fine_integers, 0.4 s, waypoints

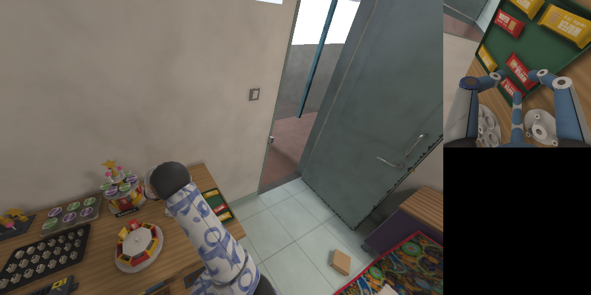R 545 -2 62, 1 -60 -80, -9 80 -59, 44, tips 0 -30 147, 26 15 147, -26 15 147. Base. Camera 34 106 771, 72 -42 -56, -50 -87 1
54458,-207,6234,1330,-29662,9797,4352,0,-2964,14678,2566,1501,14652,-2568,1533,14708,0,0,0

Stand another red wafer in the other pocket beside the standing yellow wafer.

54303,-953,5366,763,-29809,10219,4359,0,-2972,14677,2531,1477,14681,-2569,1467,14688,1,-4,1
